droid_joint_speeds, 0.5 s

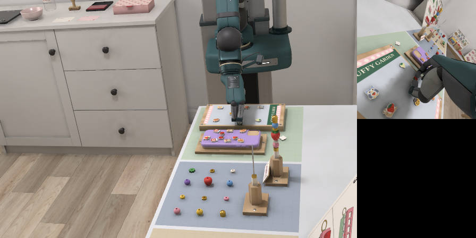R joints -1 21 117 5 0, 594 22 14, 0 0 -100, 100 1 0, 3, tips 18 33 106, 19 58 107, 6 43 70. Torso joints 472. Camera 1908 85 733, -87 -16 -46, -11 99 -12

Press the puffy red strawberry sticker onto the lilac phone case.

[0.00, -0.04, -0.01, 0.04, 0.00, 1.00, 0.000, 0.000, 0.000, 0.000, 0.000, 0.000, 0.000, 0.002, -0.007, 0.000]
